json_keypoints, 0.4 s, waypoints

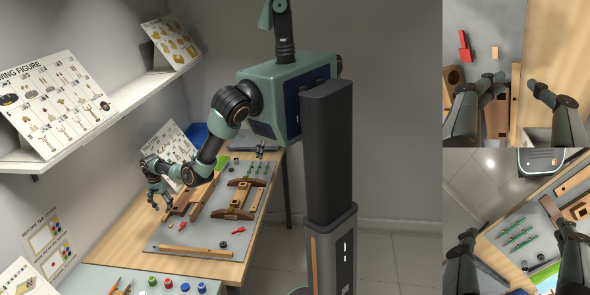R 433 -238 162, 0 0 -100, 0 100 0, 126, tips 0 -75 146, 12 74 147, -12 74 147. L 550 351 78, 0 0 -100, 82 57 0, 36, tips 0 27 145, 12 -26 147, -12 -26 147. Base. Camera -788 893 992, 75 -51 -42, -62 -77 -15
{"right": {"points": [433.2, -237.6, 281.8, 432.9, -310.8, 161.9, 432.9, -164.7, 161.7], "thumb": [0.0, -74.9, 145.6], "index": [11.5, 73.6, 146.7], "middle": [-11.5, 73.6, 146.7]}, "left": {"points": [550.1, 351.2, 198.1, 573.2, 367.0, 78.2, 527.4, 335.5, 78.1], "thumb": [0.0, 26.7, 145.2], "index": [11.5, -25.9, 146.6], "middle": [-11.5, -26.1, 146.5]}, "base": [0.0, 0.0, 0.000]}

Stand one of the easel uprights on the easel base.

{"right": {"points": [433.4, -237.7, 281.8, 433.0, -310.8, 161.9, 432.9, -164.7, 161.8]}, "left": {"points": [549.1, 350.8, 147.8, 572.3, 366.7, 27.8, 526.3, 335.1, 27.7], "thumb": [0.0, 27.5, 145.4], "index": [11.5, -26.1, 146.7], "middle": [-11.5, -26.1, 146.6]}}
